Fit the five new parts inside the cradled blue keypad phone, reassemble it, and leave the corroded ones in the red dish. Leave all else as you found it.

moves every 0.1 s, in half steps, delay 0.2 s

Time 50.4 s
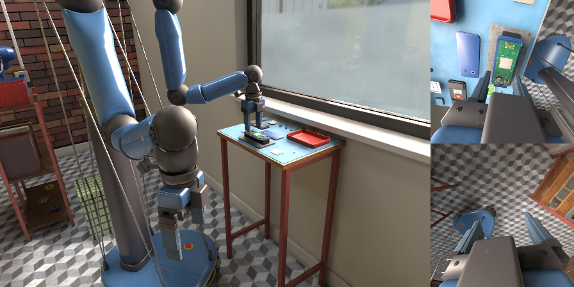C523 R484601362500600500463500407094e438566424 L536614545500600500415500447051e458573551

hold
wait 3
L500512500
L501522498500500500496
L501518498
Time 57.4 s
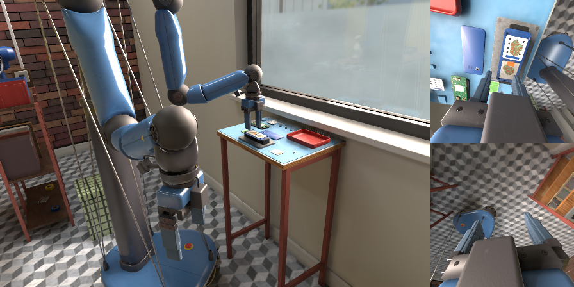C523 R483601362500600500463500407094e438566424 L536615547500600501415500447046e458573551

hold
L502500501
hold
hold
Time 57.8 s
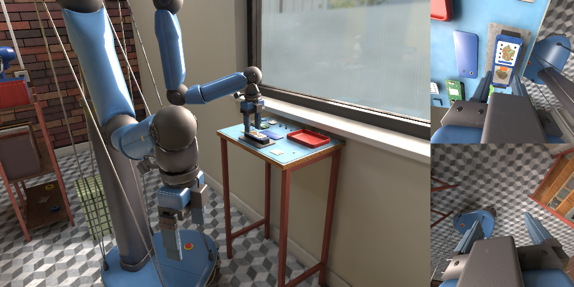C523 R484601362500600500463500407094e438566424 L536615545500600500415500447046e458573551

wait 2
L501506498
L501514498500500500496
L498514499
L498510499
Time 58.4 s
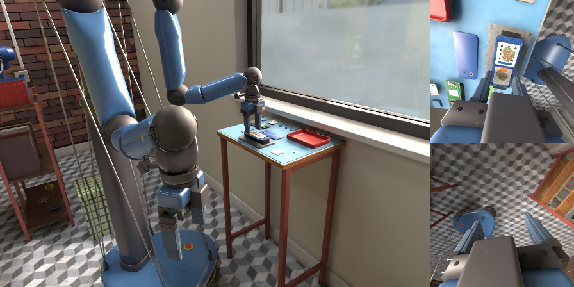C523 R484601362500600500463500407094e438566424 L536617545500600500415500447046e458573551

hold
hold
L500500500500500500496
hold
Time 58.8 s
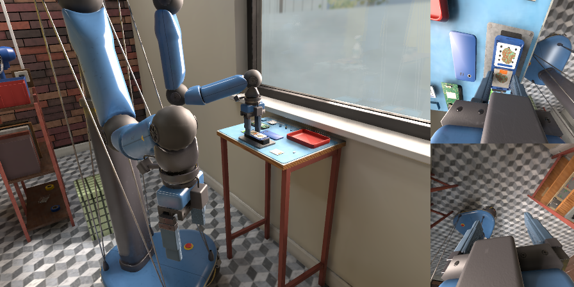C523 R484601362500600500463500407094e438566424 L536618545500600500415500447042e457573551

L500500500500500500496
hold
L500498500500500500496
hold
L500500500500500500505
L500498500
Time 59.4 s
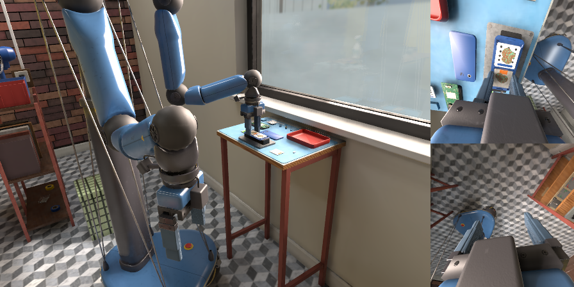C523 R484601362500600500463500407094e438566424 L536618545500600500415500447037e457573551

L500486500
L502474501
L510468501
L525468501
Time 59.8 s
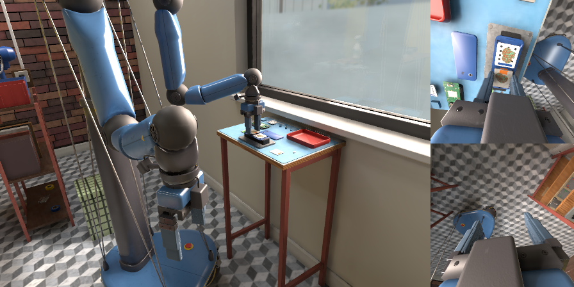C523 R484601362500600500463500407094e438566424 L536616545500600500415500447037e458573551

L548482500
L569494499
L584500499
L592502498
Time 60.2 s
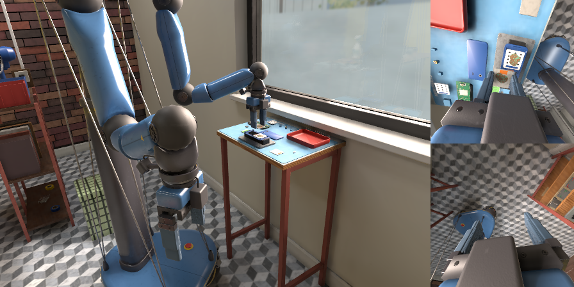C523 R483601362500600500463500407094e438566424 L549611545499600500415499447037e469572550

L594504498
L592508500
L592516500
L592522498
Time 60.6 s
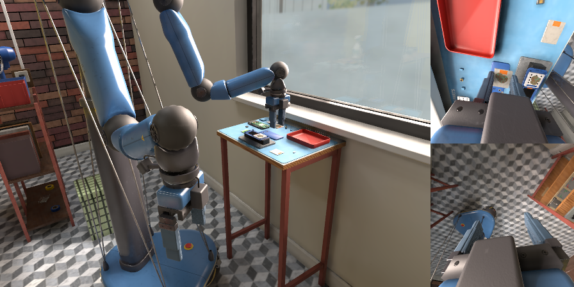C523 R484601362500600500463500407094e438566424 L570613544499600500415499447037e489567549

L586522498
L575520499
L552516499
L532508499
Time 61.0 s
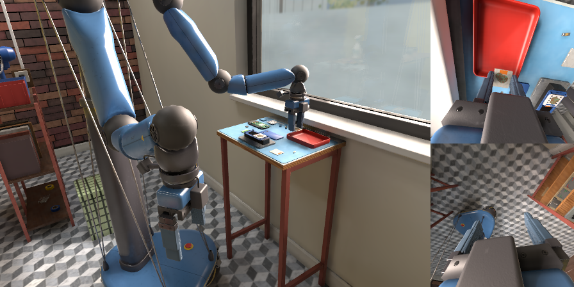C523 R484601362500600500463500407094e438566424 L586617544499600500415499447037e507559548

L513502500
L502500501
hold
hold
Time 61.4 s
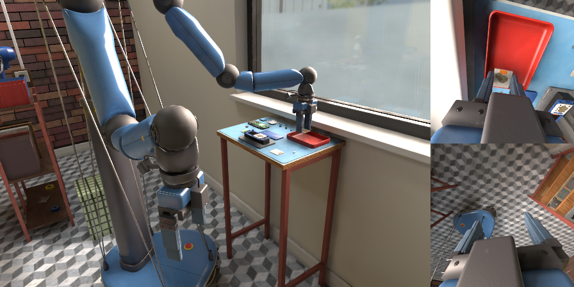C523 R483601362500600500463500407094e438566424 L590619544500600500415500447037e511556548

hold
L500502494
L499506489
L500510494
L500514500
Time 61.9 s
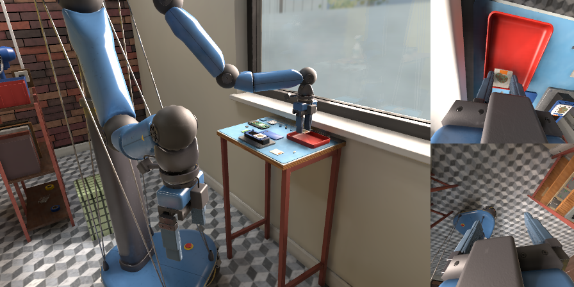C523 R484601362500600500463500407094e438566424 L590620543500600500415500447037e511556548

L500520500
L500522500
L500514500
L500508500
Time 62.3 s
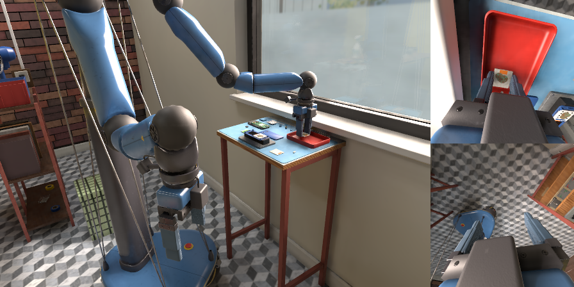C523 R484601362500600500463500407094e438566424 L590624543500600500415500447037e511556548

hold
hold
hold
L498500501500498500510
L499500502500498500508
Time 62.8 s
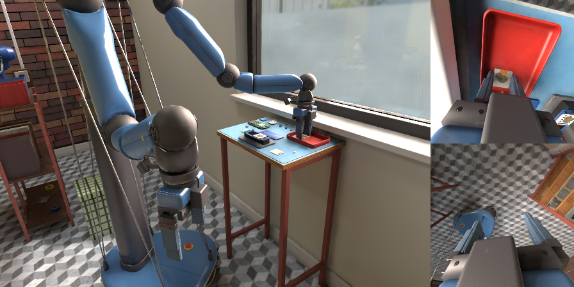C523 R484601362500600500463500407094e438566424 L590625543500600500415500447037e511556548

L500500500500500500500
hold
hold
hold
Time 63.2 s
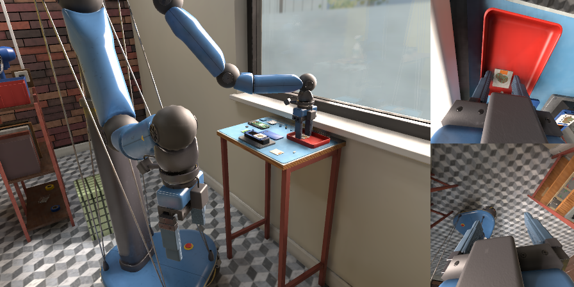C523 R484601362500600500463500407094e438566424 L590625543500600500415500447045e511556548

hold
hold
hold
hold
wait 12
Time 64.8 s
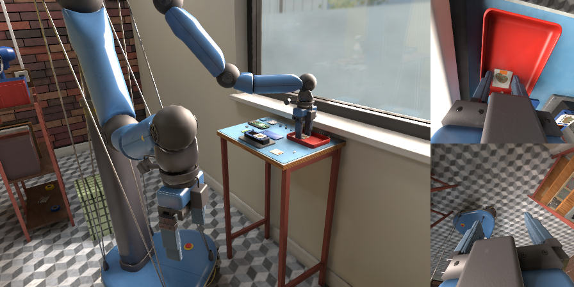C523 R484601362500600500463500407094e438566424 L590625543500600500415500447045e511556548

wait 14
L500486500
L500472500500500500504
L500462500
L495460496
L483474487
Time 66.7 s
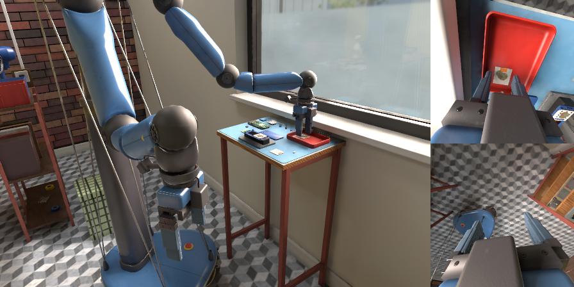C523 R484601362500600500463500407094e438566424 L590620543500600500415500447045e511556548

L471490473
L453498455
L439500438500498500500
L430500434
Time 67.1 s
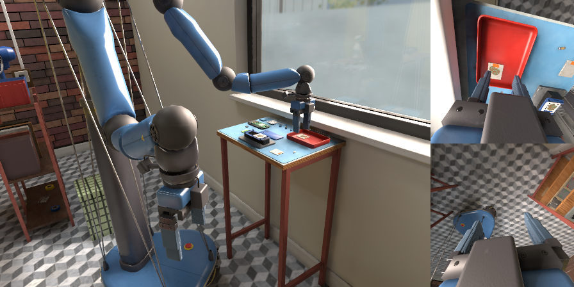C523 R484601362500600500463500407094e438566424 L582616535500600500416500446049e504560546

L428500431500498500500
L428502431
L430506432499498502500
L436520440
